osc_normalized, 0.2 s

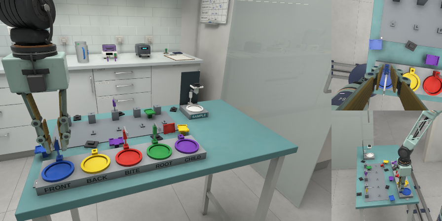R 413 -243 86, 1 0 -100, -1 -100 0, 26. Base. Camera -153 -353 411, 85 -33 -41, -35 -94 2

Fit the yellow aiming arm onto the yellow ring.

[0.000, 0.000, 0.037, 0.000, 0.000, 0.000, 0.70, 0.000, 0.000, 0.000]
